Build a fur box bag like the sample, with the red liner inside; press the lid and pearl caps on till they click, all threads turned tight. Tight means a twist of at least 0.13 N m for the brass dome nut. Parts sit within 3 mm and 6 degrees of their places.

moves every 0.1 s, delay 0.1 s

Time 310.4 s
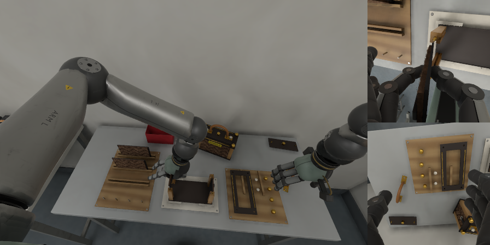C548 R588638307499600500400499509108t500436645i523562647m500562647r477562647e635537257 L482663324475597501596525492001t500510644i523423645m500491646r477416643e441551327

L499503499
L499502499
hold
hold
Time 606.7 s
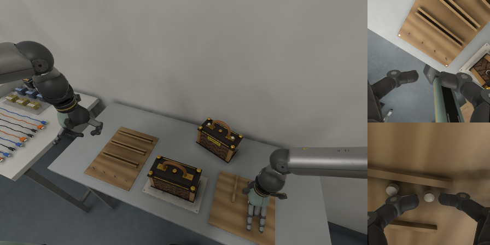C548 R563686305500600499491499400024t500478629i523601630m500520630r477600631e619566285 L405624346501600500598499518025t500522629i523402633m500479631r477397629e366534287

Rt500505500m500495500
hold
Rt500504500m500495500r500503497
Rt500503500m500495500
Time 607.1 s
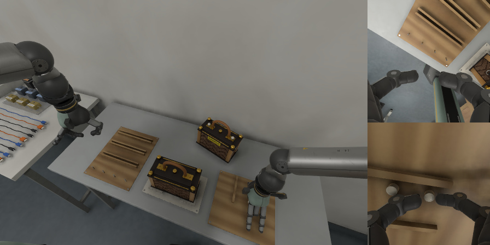C548 R563686305500600499491499400016t500482629i523601630m500516631r477599632e619566285 L405624346501600500598499518025t500522629i523402633m500479631r477397629e366534287

Rt500503500m500495500
Rt500503500m500495500
Rt500504500m500495500
Rt500500499m500499499
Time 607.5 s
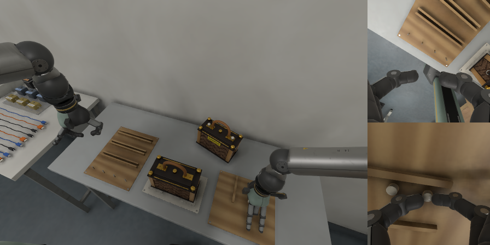C548 R563686305500600499491499400009t500485629i523601630m500511631r477599632e619566285 L405624346501600500598499518025t500522629i523402633m500479631r477397629e366534287

R501500499t500502498i500500499m500495497r500502498
Ri500498502r500501499
Rt500504498i500498502m500494497r500499500
Ri500498502r500499501
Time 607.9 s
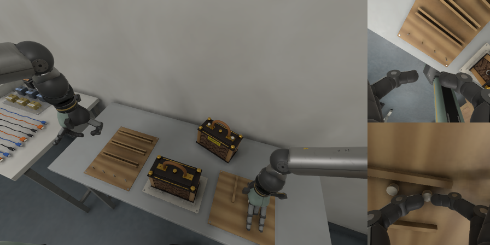C548 R564686305500600499491499400008t500485629i523599633m500510630r477597634e619566285 L405624346501600500598499518025t500522629i523402633m500479631r477397629e366534287

Rt500505498i500497502m500493497r500499501
Rt500505497i500497503m500492496
R500497499t500506497i500497503m500491496r500499501
R500484499i500496503m500490495r500498502
R500468499t500507496m500489494r500497502
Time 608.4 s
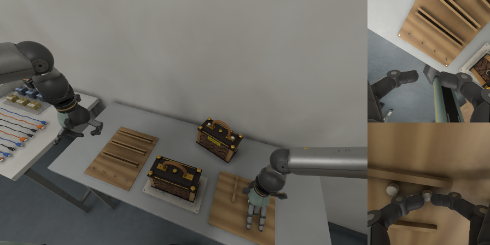C548 R564686305500600499491499400007t500485629i523595635m500510631r477595636e619566285 L405624346501600500598499518025t500522629i523402633m500479631r477397629e366534287

R501454499t500508495i500497502m500488493r500497502
R501448499i500496503r500498501e507471495
R500446499e508468495
R500446499t500509495i500497502m500487492r500501499e506471494
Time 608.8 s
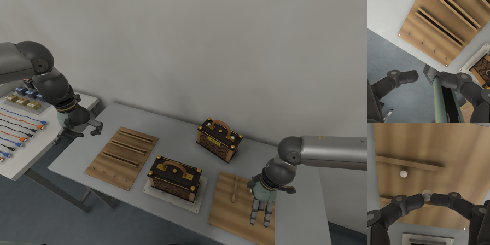C548 R564668305500600500491500400007t500485629i523591639m500510631r477588640e623556282 L405624346501600500598499518025t500522629i523402633m500479631r477397629e366534287

R500446499e504473493
R498447500e503473494
R488452502500502500500e493472505
R476457506500505500500i500499501r500504498e481466518
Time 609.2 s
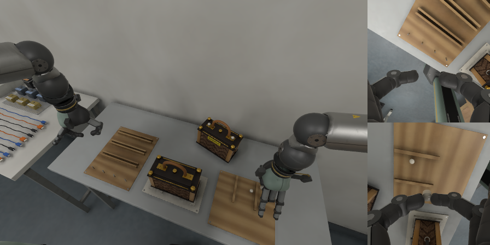C548 R563641305500600500490500401007t500485629i523588641m500510631r477585643e625540279 L405624346501600500598500518025t500522629i523402633m500479631r477397629e366534287

R462475509499508500500e467473533
R451488512499510500500e457486542
R448497513500511500500i500501499e453488541
R447499514500511500500e448486538
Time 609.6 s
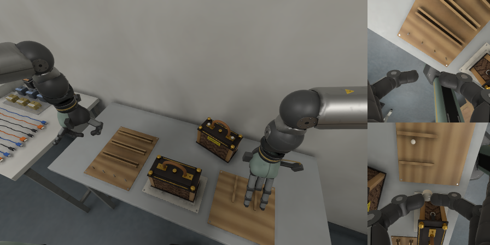C548 R548632309500600499480499402007t500485629i523587641m500510631r477588641e614532291 L405624346500600500598500518025t500522629i523402633m500479631r477397629e366534288

R449499512500511500500e450491532
R448499512501511501500i500498501r500499500e450499528
R448500512501511501500i500496502
R448500513500511501500r500498501
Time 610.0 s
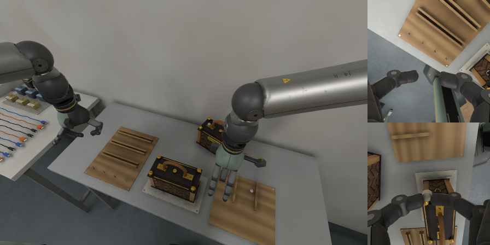C548 R525632315501600499463500407007t500485629i523588641m500510631r477588641e591528305 L405624346501600500598499518025t500522629i523402633m500479631r477397629e366534287

R449500513500512500500i500496502r500495503
R449499513500511500500i500496502
R449499512501511501500e451503509
R449499512501511501500e448494504
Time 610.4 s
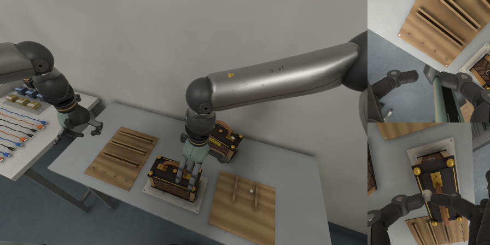C548 R502632321501600499448499415007t500485629i523583643m500510631r477584643e570531313 L405624346501600500598499518025t500522629i523402633m500479631r477397629e366534287

R449500512501511500500i500497501e446496501
R451504512500511500500e447505499
R458518510500509501500
R468531508501507501500
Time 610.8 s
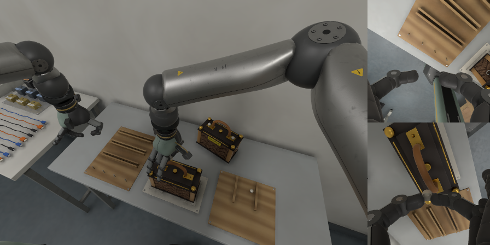C548 R477634327501600499433500426007t500485629i523579645m500510631r477582644e542533313 L405624346501600500598499518025t500522629i523402633m500479631r477397629e366534287

R484536504e479533501
R495533501
R501520499
R502506498
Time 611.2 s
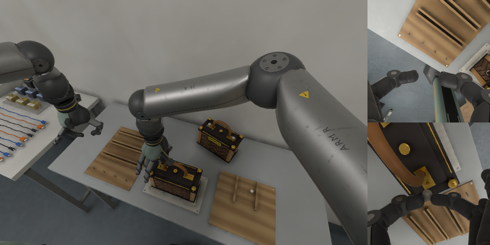C548 R470647329501600499429500429007t500485629i523578645m500510631r477582644e536543313 L406624346501600500598499518025t500522629i523402633m500479631r477397629e367534287

hold
hold
hold
hold
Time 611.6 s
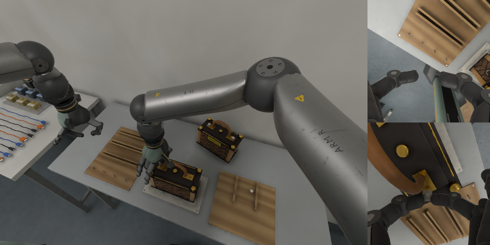C548 R470649329500600500430500429007t500485629i523578645m500510631r477582644e536544314 L405624346501600500598499518025t500522629i523402633m500479631r477397629e366534287

hold
R502499498
R502499498
hold
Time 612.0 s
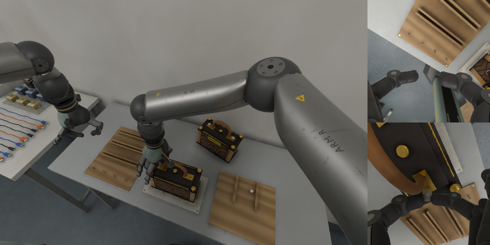C548 R470649329500600500430500429007t500485629i523578645m500510631r477582644e536544314 L405624346501600500598499518025t500522629i523402633m500479631r477397629e366534287

hold
R501501499
R501503499
R500504498
R500504498
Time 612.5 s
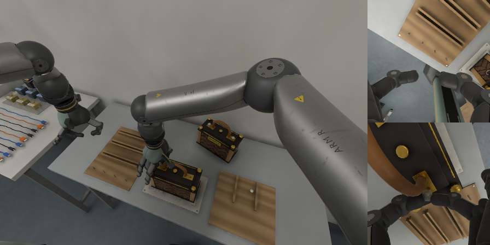C548 R470650329500600500430500429007t500485629i523578645m500510631r477582644e536545314 L405624346501600500598499518025t500522629i523402633m500479631r477397629e366534287

R501504499
R502504499
R502504499
hold
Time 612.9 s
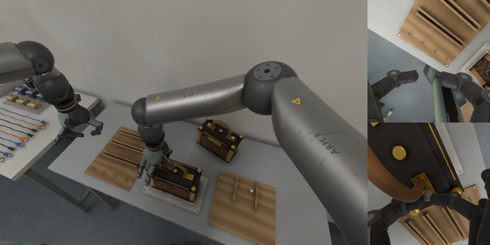C548 R470652328500600500430500429007t500485629i523578645m500510631r477582644e536546314 L405624346501600500598499518025t500522629i523402633m500479631r477397629e366534287

R501501499
hold
hold
R501501498
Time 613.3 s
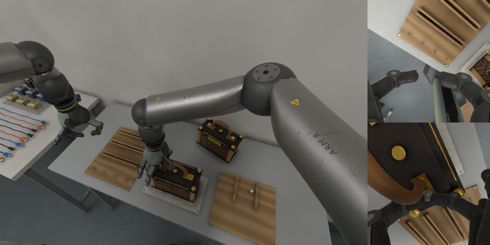C548 R470653329500600500430500429007t500485629i523578645m500510631r477582644e535547314 L405624346501600500598499518025t500522629i523402633m500479631r477397629e366534287

R501503498500501500500t500513492i500501499m500481487r500501499
R501505498t500517488m500475481
R501507498m500474480r500500499
R501509498i500499501m500474481r500498501
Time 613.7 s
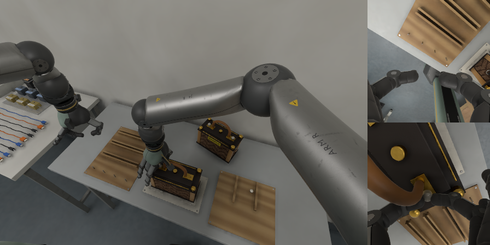C548 R470654329500600500429500430007t500485629i523579644m500510630r477583643e535547314 L405624346501600500598499518025t500522629i523402633m500479631r477397629e366534287

R501511498r500496502
R502511498
R502510498
hold
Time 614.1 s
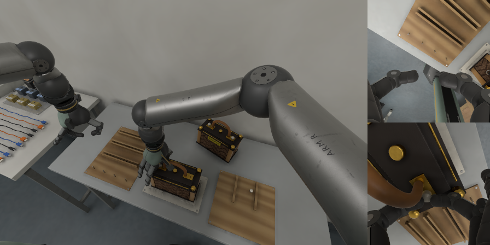C548 R470654329500600500429500430007t500485629i523578645m500510628r477579645e535548314 L405624346501600500598499518025t500522629i523402633m500479631r477397629e366534288

hold
R502509497
R502511497
R502512497
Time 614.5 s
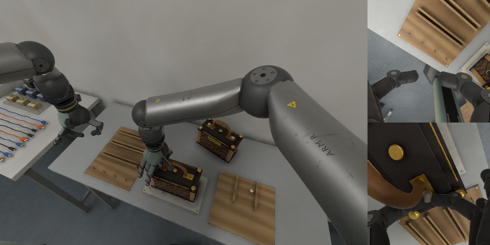C548 R470655329500600500429500430008t500485627i523578645m500510629r477579645e535548314 L405624346501600500598499518025t500522629i523402633m500479631r477397629e366534288

R502513497
hold
hold
R502507497
R502502497
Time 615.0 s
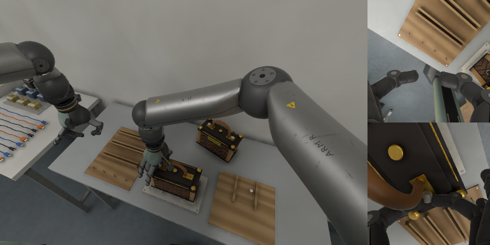C548 R470655330500600500429500430008t500485627i523578645m500510628r477579645e534548314 L405624346501600500598499518025t500522629i523402633m500479631r477397629e366534288

R502498497
R502495497
R502495497
hold
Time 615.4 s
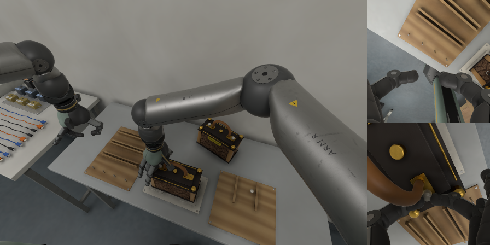C548 R470654328500600500429500429007t500485629i523578645m500510631r477579645e535548313 L405624346501600500598499518025t500522629i523402633m500479631r477397629e367534287

Rt500518488m500474479r500499500
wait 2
Rt500514491m500479485
Rt500505497m500492496
Rt500499500m500499500
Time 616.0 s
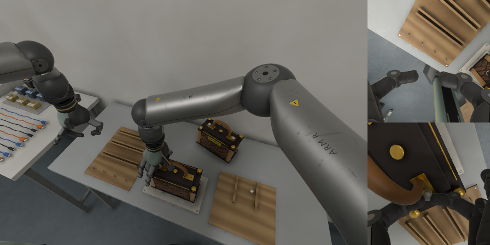C548 R470653328500600500429500429006t500486630i523578645m500510631r477578645e535547313 L405624346501600500598499518025t500522629i523402633m500479631r477397629e367534287

Rm500501500
Rt500498500
Rt500498500m500502500
Rt500496500i500502499m500504500r500502499
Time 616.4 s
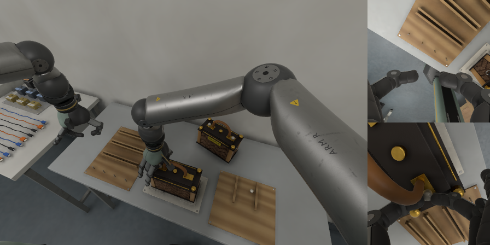C548 R470653328500600500429500429008t500484629i523578645m500510631r477578645e535547314 L405624346501600500598499518025t500522629i523402633m500479631r477397629e366534287

Rt500494500i500513493m500508500r500512494
Rt500494499i500516491m500508499r500514492
Rt500496499i500518489m500506499r500514492
Ri500512491r500513491
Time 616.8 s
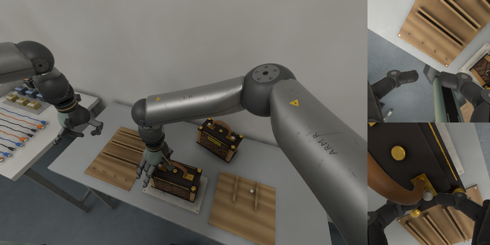C548 R470653328500600499429500429021t500479629i523591638m500518631r477589639e535547314 L405624346501600500598499518025t500522629i523402633m500479631r477397629e366534287

Ri500508493r500510492
Ri500505496r500507494
Rt500500501
hold
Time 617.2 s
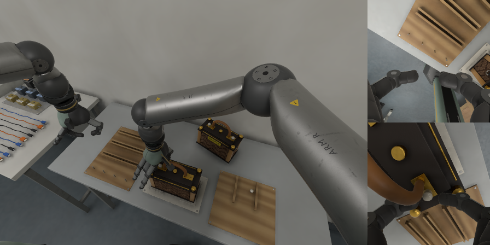C548 R470653328500600500429500429024t500478628i523602630m500520631r477601630e535547314 L405624346501600500598499518025t500522629i523402633m500479631r477397629e366534287

hold
R501484499
R503469499500501500500
R512458498500508500500e516474501
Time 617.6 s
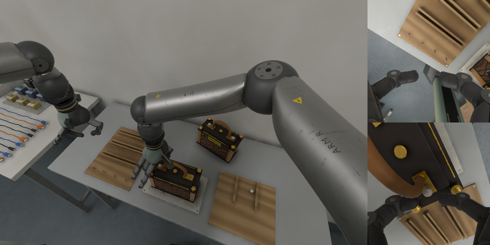C548 R470649329500600500429500430024t500478629i523602630m500520631r477602630e536546314 L405624346501600500598499518025t500522629i523402633m500479631r477397629e366534287

R523455495500517500500e524466500
R539469494500529500500e538474501
R551488492500539501500e548486501
R556499491500543501500e551494499
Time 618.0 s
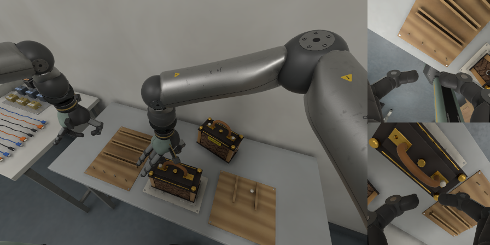C548 R483634327500600500410500457024t500478629i523602630m500520631r477602629e548533314 L406624346501600500598499518025t500522629i523402633m500479631r477397629e367534287

R556500491500544500500e551501497
R556500491499544500500e552506494
R555499491499543500500e550497489
R555500491500543500500e547493485
